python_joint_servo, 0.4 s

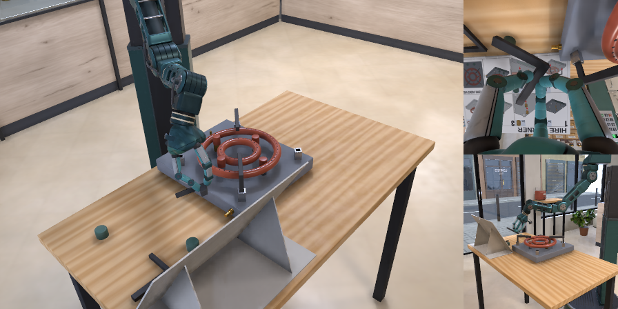R joints -23 40 64 -28 -82 -70, 663 226 143, 42 39 -82, -28 91 29, 8, tips 0 -23 152, 6 3 147, -6 3 147. Torso joints 751. Base. Camera 1503 336 809, -82 -4 -57, -1 100 -5
arm.servo_j([-0.408, 0.691, 1.118, -0.493, -1.423, -1.218])
arm.gripper.move(0.008)
arm.move_thumb(0.000, -0.023, 0.152)
arm.move_index(0.006, 0.003, 0.147)
arm.move_middle(-0.006, 0.003, 0.147)
torso.move(0.751)
base.move(0.000, 0.000, 0.000)

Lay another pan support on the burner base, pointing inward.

arm.servo_j([-0.565, 0.712, 1.086, -0.458, -1.359, -0.660])
arm.gripper.move(0.014)
arm.move_thumb(0.000, 0.008, 0.134)
arm.move_index(-0.016, -0.009, 0.128)
arm.move_middle(0.017, -0.009, 0.128)
